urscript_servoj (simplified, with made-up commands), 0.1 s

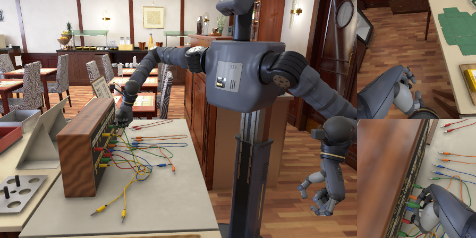R joints 67 94 -96 124 -125 59 8, 407 -449 179, 70 21 -68, -48 -57 -67, 1, tips 17 35 106, 18 57 108, 7 45 62, -10 42 56, -22 42 51. L joints -43 36 46 133 50 -82 81, 301 446 189, 26 -50 -82, -31 -85 42, 11, tips 18 -29 107, 18 -66 107, 6 -43 74, -10 -41 66, -21 -39 60. Torso joints 790. Camera 979 690 635, -62 -72 -31, -76 65 1
right: servoj([1.1765, 1.6362, -1.6760, 2.1563, -2.1887, 1.0343, 0.1373])
right: rq_move(252)
right: set_thumb([0.017, 0.035, 0.106])
right: set_index([0.018, 0.057, 0.108])
right: set_middle([0.007, 0.045, 0.062])
right: set_ring([-0.010, 0.042, 0.056])
right: set_little([-0.022, 0.042, 0.051])
left: servoj([-0.7569, 0.6321, 0.8033, 2.3162, 0.8645, -1.4364, 1.4151])
left: rq_move(226)
left: set_thumb([0.018, -0.029, 0.107])
left: set_index([0.018, -0.066, 0.107])
left: set_middle([0.006, -0.043, 0.074])
left: set_ring([-0.010, -0.041, 0.066])
left: set_little([-0.021, -0.039, 0.060])
set_torso([0.790])

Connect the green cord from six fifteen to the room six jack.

right: servoj([1.1828, 1.6219, -1.6637, 2.1307, -2.1724, 1.0379, 0.1182])
right: rq_move(255)
right: set_thumb([0.020, 0.052, 0.096])
right: set_index([0.022, 0.040, 0.097])
right: set_middle([0.007, 0.044, 0.063])
right: set_ring([-0.011, 0.042, 0.057])
right: set_little([-0.021, 0.041, 0.051])
left: servoj([-0.7530, 0.6361, 0.7973, 2.3157, 0.8611, -1.4385, 1.4202])
left: set_index([0.018, -0.065, 0.107])
